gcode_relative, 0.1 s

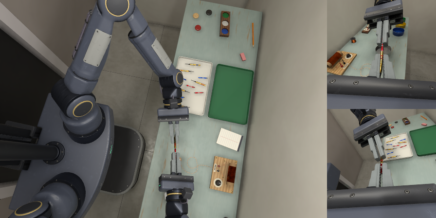R 437 88 188, -19 92 -34, 97 12 -22, 3. L 423 146 180, 27 -91 -33, -96 -24 -11, 6. Camera 395 73 982, -5 22 -98, 98 21 0

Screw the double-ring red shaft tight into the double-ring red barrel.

T1 G91 G1 X0.0 Y0.0 Z0.0 A-2.8 B11.1 C-4.5 S0.0
T2 G91 G1 X-0.2 Y-0.1 Z0.0 A0.2 B-1.2 C0.8 S0.0
